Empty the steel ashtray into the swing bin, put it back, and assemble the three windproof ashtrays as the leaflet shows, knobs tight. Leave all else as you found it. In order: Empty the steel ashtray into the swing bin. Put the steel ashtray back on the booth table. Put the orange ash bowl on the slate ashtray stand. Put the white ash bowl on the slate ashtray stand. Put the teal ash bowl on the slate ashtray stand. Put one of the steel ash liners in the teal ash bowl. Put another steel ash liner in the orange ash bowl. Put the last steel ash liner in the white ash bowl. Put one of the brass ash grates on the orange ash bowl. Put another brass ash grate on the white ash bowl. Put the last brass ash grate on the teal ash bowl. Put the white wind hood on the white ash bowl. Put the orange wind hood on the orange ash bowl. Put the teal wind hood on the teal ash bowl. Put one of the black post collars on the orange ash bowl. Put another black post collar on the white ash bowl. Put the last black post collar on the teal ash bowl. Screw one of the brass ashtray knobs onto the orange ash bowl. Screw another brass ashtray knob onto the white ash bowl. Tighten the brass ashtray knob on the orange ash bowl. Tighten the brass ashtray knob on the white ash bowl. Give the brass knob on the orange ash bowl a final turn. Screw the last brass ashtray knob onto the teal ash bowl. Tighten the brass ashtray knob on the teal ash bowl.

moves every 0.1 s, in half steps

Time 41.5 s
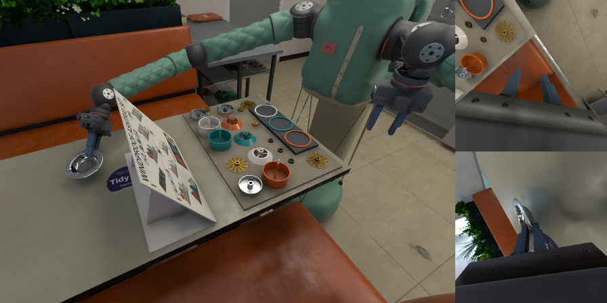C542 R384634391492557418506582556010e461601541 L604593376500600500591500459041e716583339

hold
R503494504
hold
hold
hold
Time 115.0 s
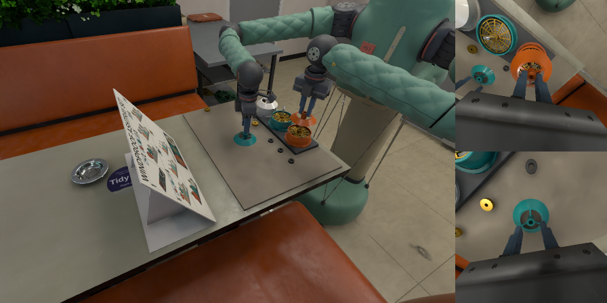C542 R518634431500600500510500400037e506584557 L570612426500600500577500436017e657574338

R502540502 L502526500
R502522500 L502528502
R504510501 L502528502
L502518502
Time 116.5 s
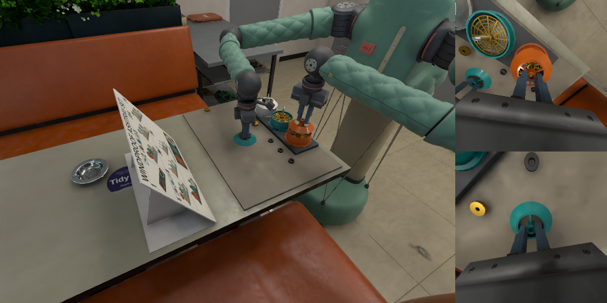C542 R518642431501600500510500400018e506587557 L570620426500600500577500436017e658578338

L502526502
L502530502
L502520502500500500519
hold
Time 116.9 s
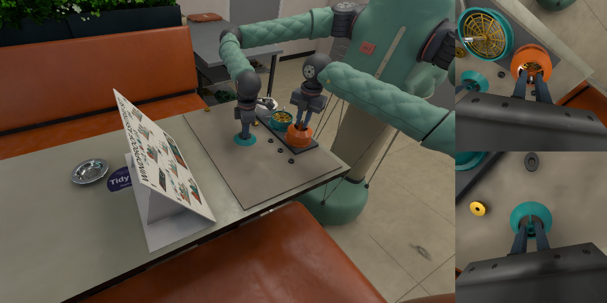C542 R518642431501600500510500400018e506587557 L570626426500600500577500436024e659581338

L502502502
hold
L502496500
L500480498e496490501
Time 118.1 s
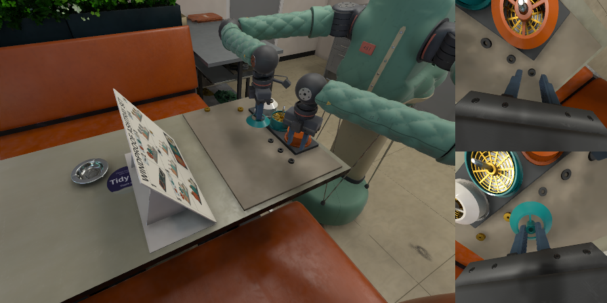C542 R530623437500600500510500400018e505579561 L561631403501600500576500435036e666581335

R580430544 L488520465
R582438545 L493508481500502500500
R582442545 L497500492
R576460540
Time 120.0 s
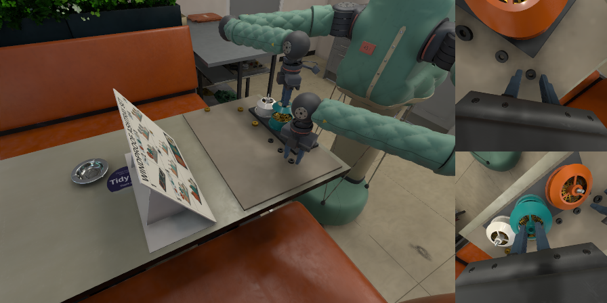C542 R557616451500600501509501400018e505576564 L559644399500600500576500435036e668587335

R502526502 L500508502
R502516502
R500506502 L502498502
hold
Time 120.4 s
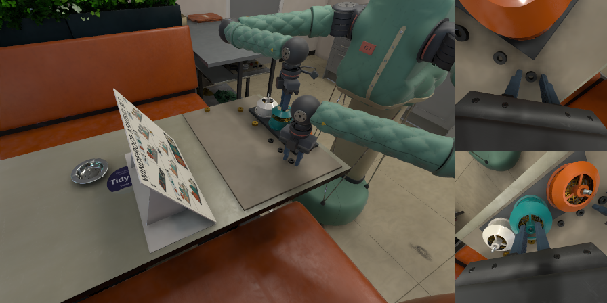C542 R557621451500600500509500400018e505579564 L559646399500600500576500435036e668588335

R502498502 L502498502500500500464
hold
hold
hold
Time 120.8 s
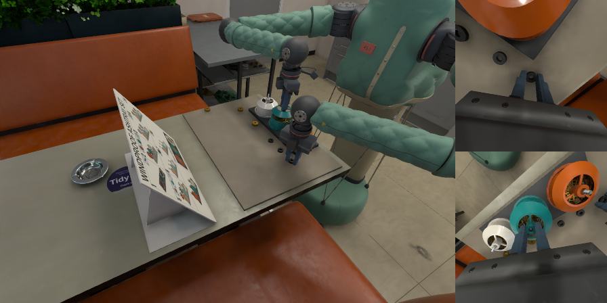C542 R557621451500600500509500400018e505579564 L559646399500600500576500435020e668588335

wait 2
R502512502
R502526502
R500530502
R500520502500500500519
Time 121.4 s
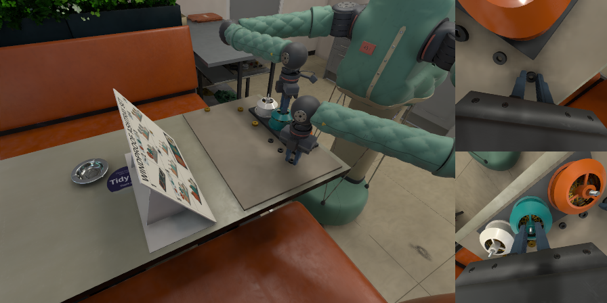C542 R557626451500600500509500400018e505581565 L559646399500600500576500435020e668588335

R502510502
hold
hold
L502494500
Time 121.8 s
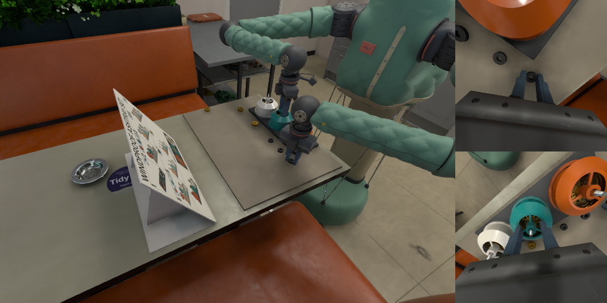C542 R557627451500600500509500400037e505582565 L559646399500600500576500435020e668588335

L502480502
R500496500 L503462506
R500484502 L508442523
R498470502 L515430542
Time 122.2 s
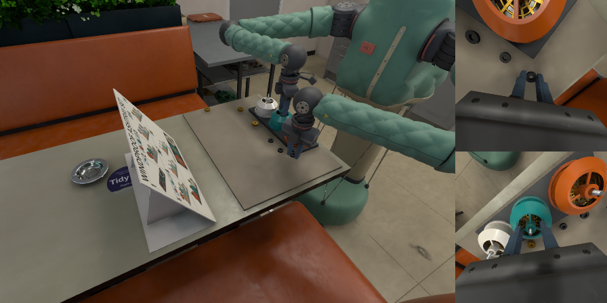C542 R557626451500600500509500400037e505582565 L560638401500600500576500435020e668585335

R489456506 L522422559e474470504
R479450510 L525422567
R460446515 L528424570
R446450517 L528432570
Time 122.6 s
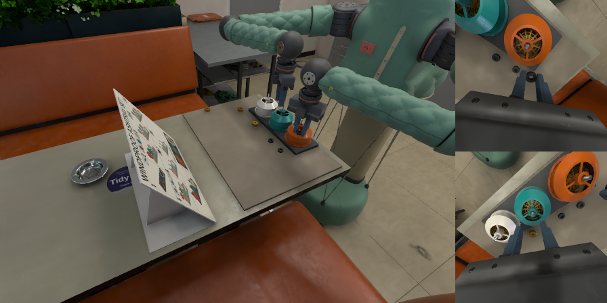C542 R551616453500600500509500400037e505577568 L566623414500600500576500435021e664579336

R446462519e500480535 L525442563
R452474518 L519456556
R462484512 L517476542
R469490509 L513490532
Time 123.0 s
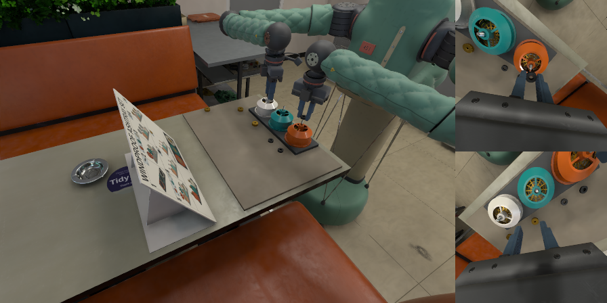C542 R542611456500600500509500400037e505573575 L569616424500600500576500435021e659575337

R485492505 L509498519
L505498507
hold
hold
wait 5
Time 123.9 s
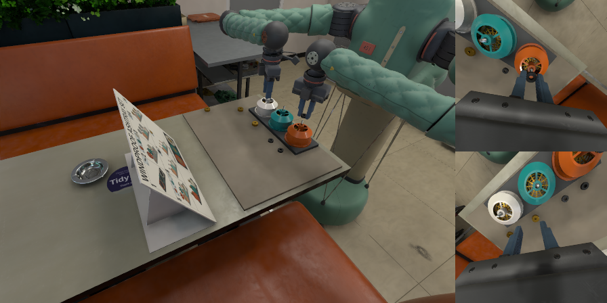C542 R539611457500600500509500400037e505573577 L570616426500600500576500435020e657575338

R504498499
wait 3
L502510500
L504524499
L504530499e500514502
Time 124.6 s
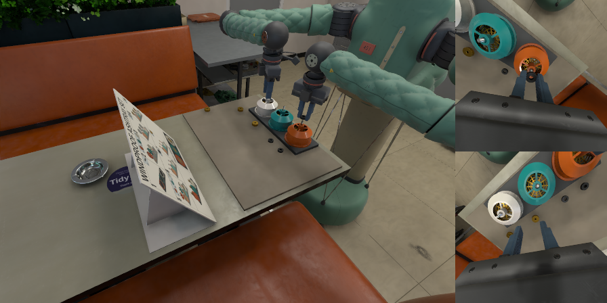C542 R540611457500600500509500400037e505573576 L570618426500600500576500435020e658577338

L502528502
L502524502
L502522502
L504512499
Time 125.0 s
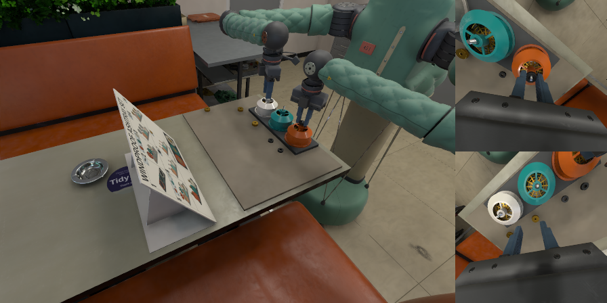C542 R540611457500600500509500400037e505573576 L570624426500600500576500435020e658579338

hold
L502498500
hold
L502498502500500500518
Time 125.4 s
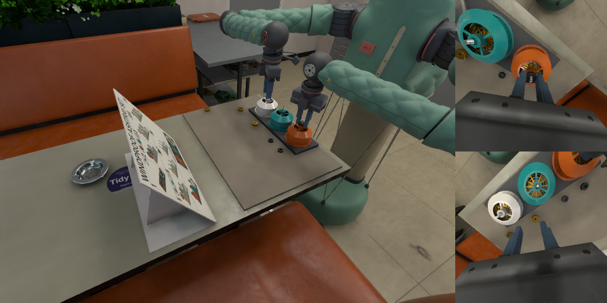C542 R540611457500600500509500400037e505573576 L570624426500600500576500435020e658579338

hold
hold
hold
L502494500
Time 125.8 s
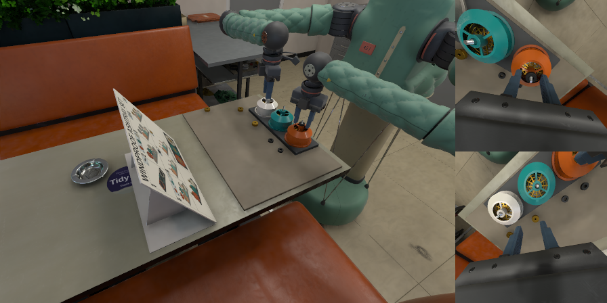C542 R540611457500600500509500400037e505573576 L570625426500600500576500435038e658579338

L502482498
R504498497 L503468495
R506508487 L504452485
R508520472 L507446468
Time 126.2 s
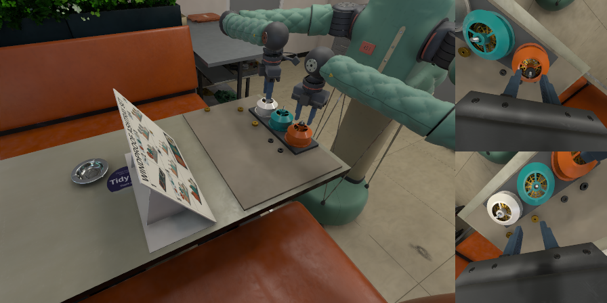C542 R540612456500600500509500400037e505573575 L570619425500600500576500435038e659577337

R511534454 L509446444
R512544439 L512456423
R516556422 L513470409
R517562418e504532416 L513486407e558494484
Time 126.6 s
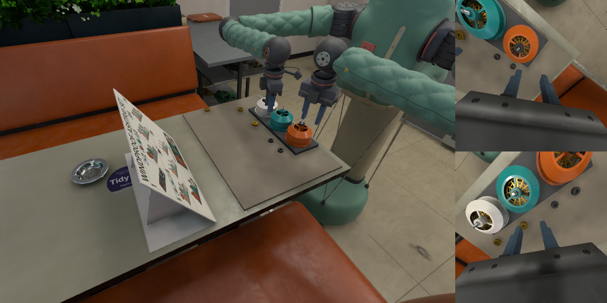C542 R541619446500600501509501400037e505578563 L571611413500600500576500435038e669572333

R516558424 L511496417e554500485
R512546439 L510500436e537504492
R509534454 L509502454e527504493
R507526468 L506502464
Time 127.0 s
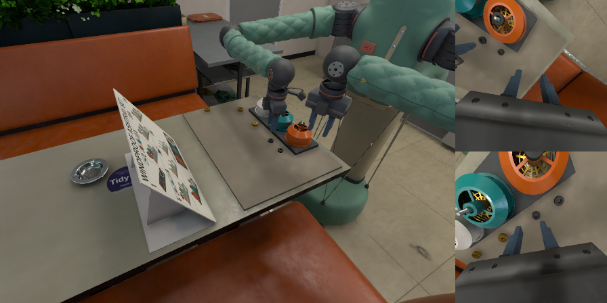C542 R543632430500600501509501400037e506583550 L573611396500600500576500435038e679572331

R503512483 L503500481
hold
R500498502
hold
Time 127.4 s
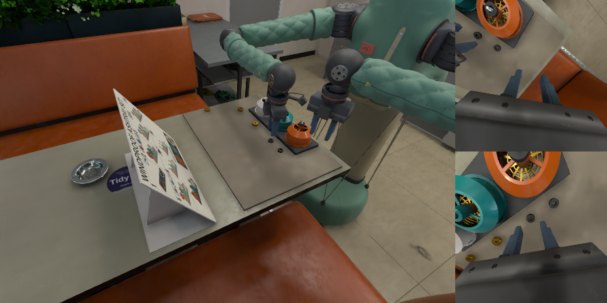C542 R544634427500600501509501400037e506584547 L573611393500600500576500435038e681572330

hold
hold
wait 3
R499496506 L499496506
hold
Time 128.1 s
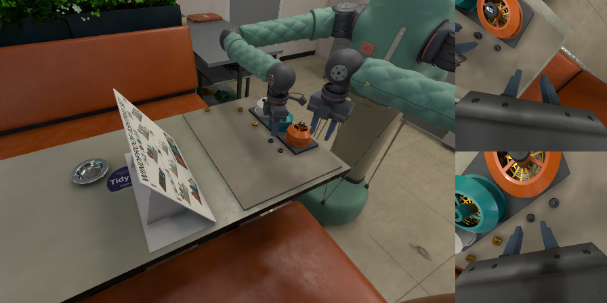C542 R544634427500600501509501400037e506584548 L573611393500600500576500435038e681572330

hold
hold
R501528504
R503554504
R503558504
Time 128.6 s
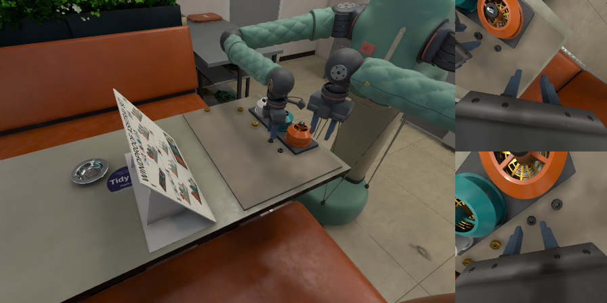C542 R544640428500600501509501400037e507588548 L573611393500600500576500435038e681572330

R501540504
R501524504
R501510504
Re501500496
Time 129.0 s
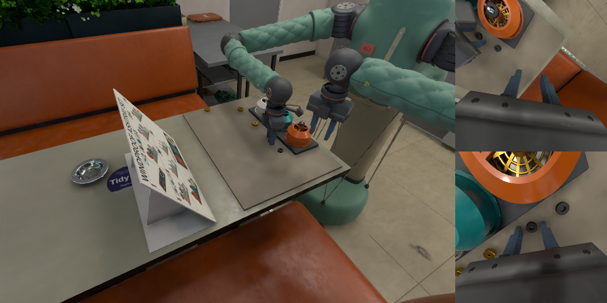C542 R544646428500600501509501400037e507591549 L573611393500600500576500435038e681572330

hold
hold
R500498502500498500464
hold
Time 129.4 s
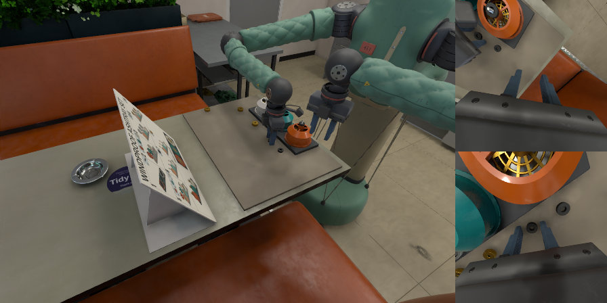C542 R544646428500600501509501400037e507590549 L573611393500600500576500435038e681571330

R500496502498500500500
hold
R503494504 L499498504
R500480502 L490508512
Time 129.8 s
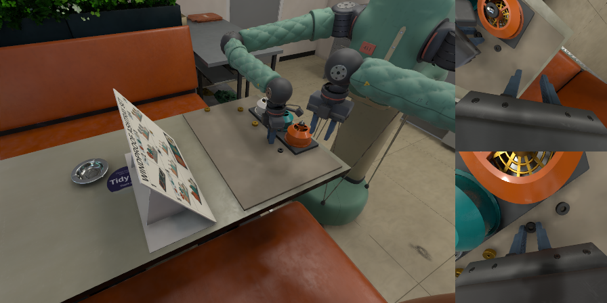C542 R544646428500600500509500400020e507590549 L573611393500600500576500435038e681571330

R501458506 L477520522
R499434520 L465534534
R500416538 L455544544
R500416563e491464546 L444556554
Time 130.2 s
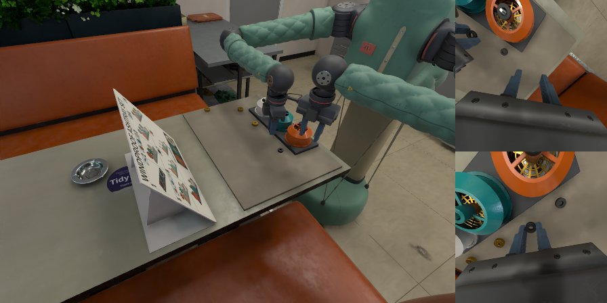C542 R544634432500600500509500400020e506585552 L566618399500600500576500435038e672575333

R502426583e491466568 L439560559
R500440597e494472584 L444556554
R500450608e499478591 L451548547
R500460609 L463534534
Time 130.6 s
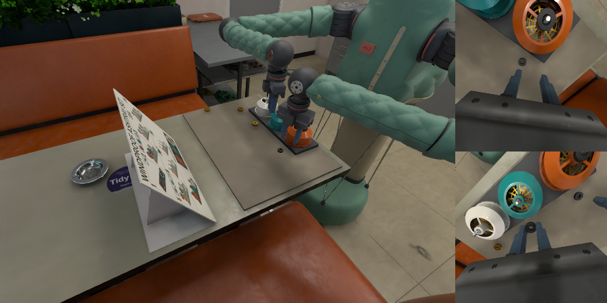C542 R544623447500600499509499400020e505578569 L556629409500600500576500435038e658581338

R502466609 L474528527
R502474597 L486514512
R503482581
R502488561 L502496500
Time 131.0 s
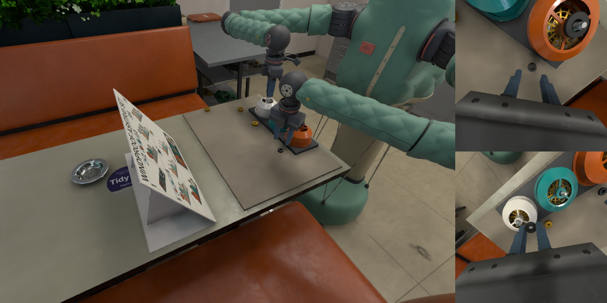C542 R544616470500600499509499400020e508575590 L551634413500600500576500435038e654584341

R503492542502500500500
R502494524
hold
hold
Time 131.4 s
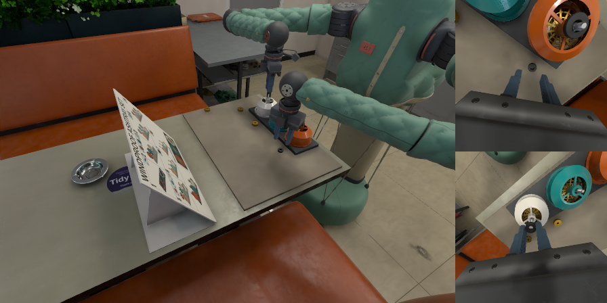C542 R544615476500600500509500400020e509575596 L551634414500600500576500435038e654584341

R504498499
hold
hold
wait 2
L504498497
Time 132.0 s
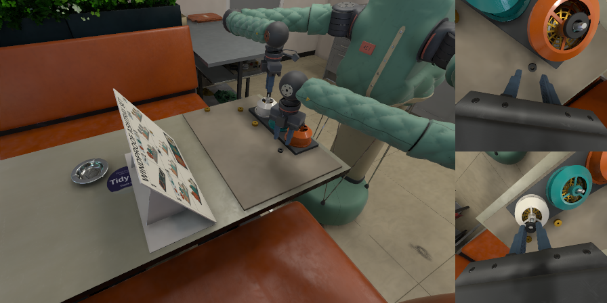C542 R544615476500600500509500400020e509575596 L551634414500600500576500435038e653584341

R503496495 L505498495
R505496495
hold
R504498499
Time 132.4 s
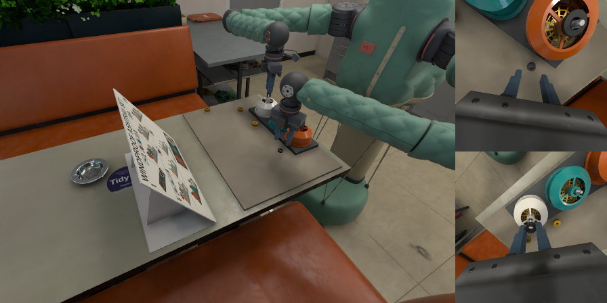C542 R545615476500600500509500400020e509575595 L551634413500600500576500435038e654584340

hold
hold
R502504500 L504516499
R502516500 L506544499
R502526500 L506558499
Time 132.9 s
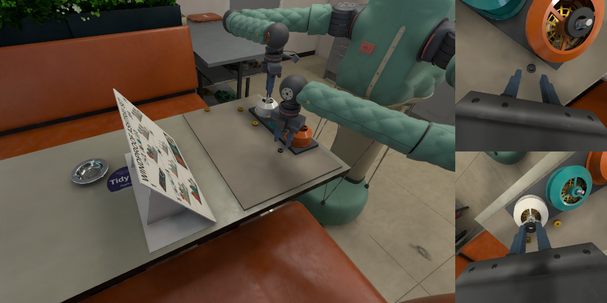C542 R545616476500600500509500400020e509576595 L551636413500600500576500435038e655586340

R502528500e500510500 L504550499
R502526500e500512500 L502530500
R502522500e500512498 L504514501
R504514499 L504502501
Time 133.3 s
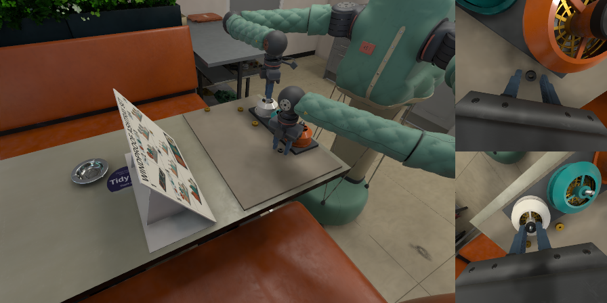C542 R544623476500600500509500400020e509578596 L552646413500600500576500435038e655590341

hold
hold
R502498500 L502498500500500500462
hold
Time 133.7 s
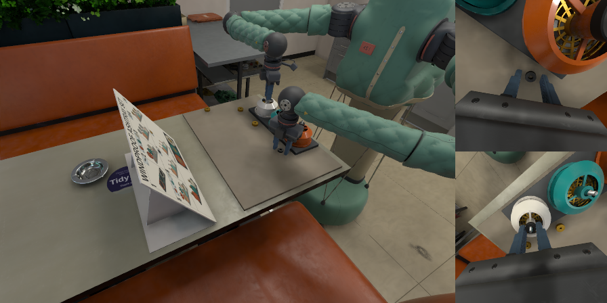C542 R544624476500600500509500400020e509578596 L552646413500600500576500435038e655590341

hold
hold
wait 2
R504498499500500500518 L502482500e494490501
L502462502
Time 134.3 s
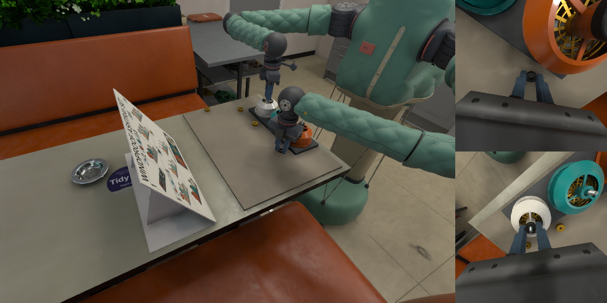C542 R544624476500600500509500400029e510578596 L552645413500600500576500435020e655589341

L504436510
R502494500 L506422521
R500478500500498500500 L507418541
R492466501500496500500 L510426559
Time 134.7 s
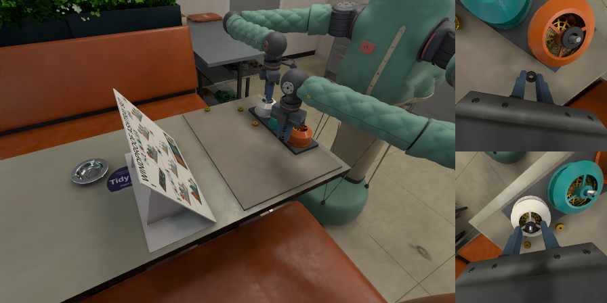C542 R544623476500600500510500400038e510577596 L552631417500600500576500435020e652583341

R466474502500488500500 L512436573e454472518
R436490505500478500500 L514444583
R408504507500470500500 L513454589
R392512508500466500506 L513464591
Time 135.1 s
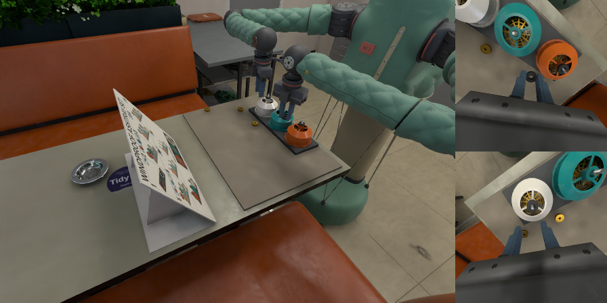C542 R532621477501600500523500403038e511576601 L555620434500600499576500435020e643578345

R390520506500464500500 L513474579
R390522506500462502500e504506510 L512480563
R388524506500460502500e503506506 L510486551
R388524508498462502500e502506502 L508490539
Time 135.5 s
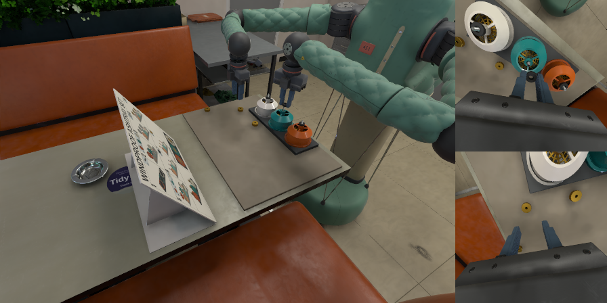C542 R508625479501600500549500413044e512577605 L557616448500600500576500435020e634576350

R390526508498462502500e499508496 L506494523
R390526508500464502500e496506487
R406520505500468502500
R423514503500474502500
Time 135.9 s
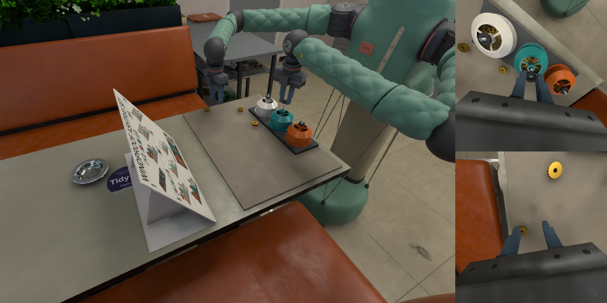C542 R486631481501600500569500428044e512577605 L557615451500600500576500435020e632576352

R444512503498480502500
R458508503498484502500
R478504502
R494498499
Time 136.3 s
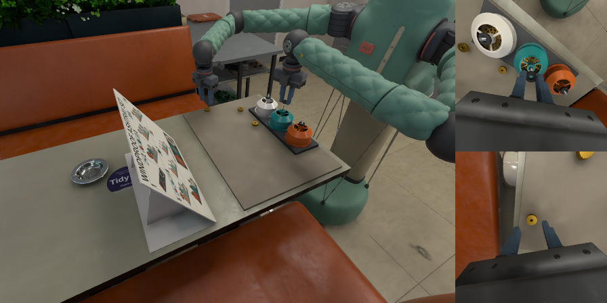C542 R476634482500600500577500436044e512578604 L557616451500600500576500435020e632576352

R502496500500500500500
hold
R504496499
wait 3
L504510501
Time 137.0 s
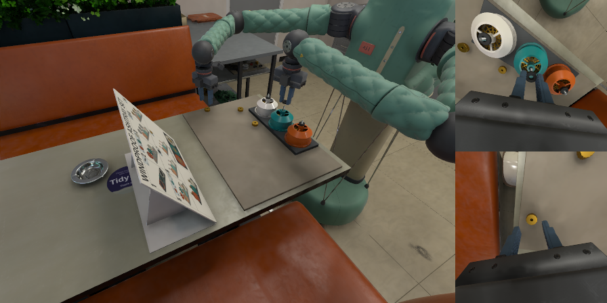C542 R476634482500600500577499436044e512578604 L557616451500600500576500435020e632576352

L504522501
L502528500
L502526500
L502526500
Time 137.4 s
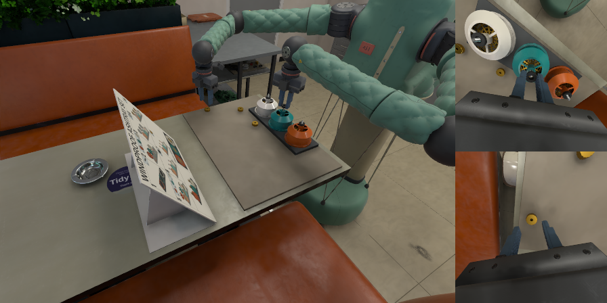C542 R476634482500600500577499436044e512578604 L557621451500600500576500435020e633579352

L504522501
L502512500
hold
hold
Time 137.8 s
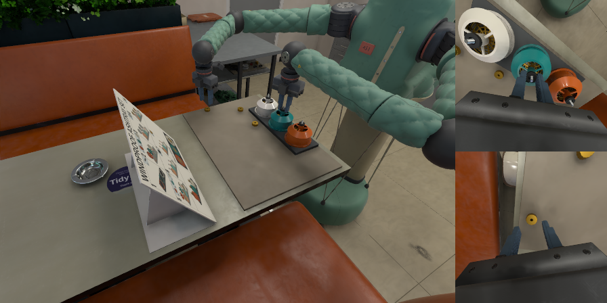C542 R476634482500600500577499436044e512578604 L557624451500600500576500435020e633581352

L504498499
L504498499500500500518
hold
hold
hold
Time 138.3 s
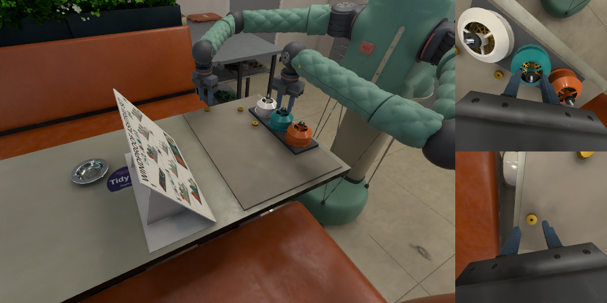C542 R476634482500600500577499436044e512578604 L557625451500600500576500435038e633581352

L502494500
L502480500500496500500
L498466500500494502500
L486452502500492502500e483476509
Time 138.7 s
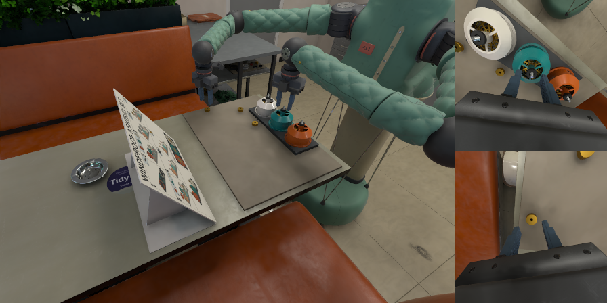C542 R476634482500600500577499436044e512578604 L557621451500600500577500436038e633580352

L472452505500490500506e474474514
L446478507500488500500
L426516506500486500500
L422546507500484500500
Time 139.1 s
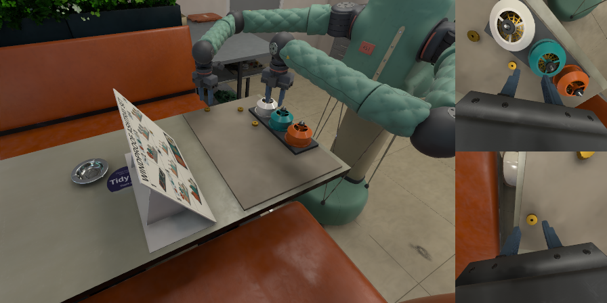C542 R476634482500600500577499436044e512578604 L546618453500600500582500443044e626577356

L430558505500484500500
L444558505500488502500
L458548503500490502500
L470538501500492502500
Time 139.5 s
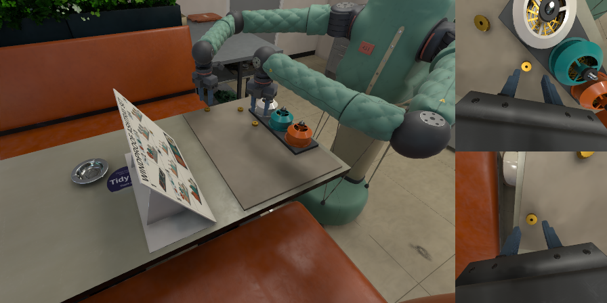C542 R476634482500600500577500436044e512578604 L532630454501600500588500452044e620583362

L478528502500494502500
L488518502
Le493504507
hold
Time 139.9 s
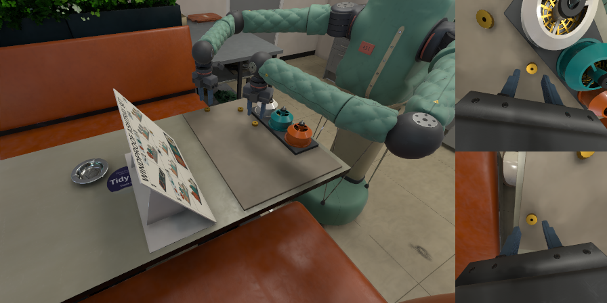C542 R476634482500600500577499436044e512578604 L530634454500600500588500453044e618585364

hold
hold
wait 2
L506526501
L508554501
